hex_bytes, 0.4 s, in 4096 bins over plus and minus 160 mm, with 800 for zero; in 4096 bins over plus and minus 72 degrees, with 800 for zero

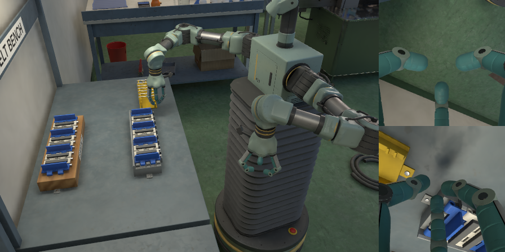R -170 860 1427, -1 100 -1, 19 -1 -98, 19, tips 0 -25 147, 7 4 146, -19 3 151. L 220 750 803, 0 100 -1, 26 1 97, 36, tips 0 26 132, 23 -13 132, -22 -13 132. Base. Camera 942, -1 58 81, 100 1 0

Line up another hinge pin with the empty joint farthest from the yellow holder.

6F237F88680080B7FFDE28008008008008008008008008008018047FE800800800BF7800800800800800800800800800800800800
